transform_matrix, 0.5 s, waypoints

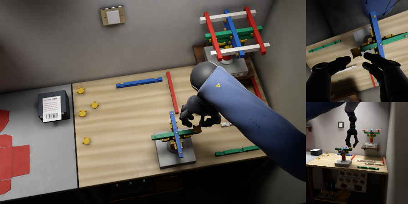R 707 -276 212, -1 3 -100, -8 100 3, 34, tips 0 -29 176, 15 28 178, -15 27 178. Base. Camera 169 -286 1343, 44 15 -88, 30 -95 -1
matrix: -0.996 -0.085 -0.008 0.707 -0.085 0.996 0.030 -0.276 0.005 0.030 -1.000 0.212; gripper: 0.034; thumb: 0.000 -0.029 0.176; index: 0.015 0.028 0.178; middle: -0.015 0.027 0.178
base: 0.000 0.000 0.000

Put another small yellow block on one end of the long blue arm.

matrix: -0.999 -0.038 -0.005 0.696 -0.038 0.999 0.038 -0.201 0.003 0.038 -0.999 0.234
